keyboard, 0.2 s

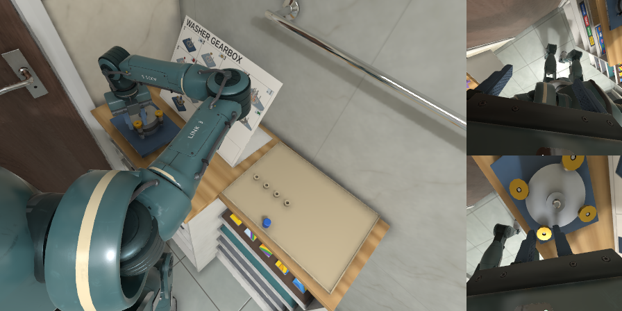R -248 590 518, 0 100 0, 86 0 50, 32. L -593 226 286, 0 100 0, 100 0 2, 110. Base. Camera 679, 6 82 57, 100 -8 0

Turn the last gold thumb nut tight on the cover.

R> q1
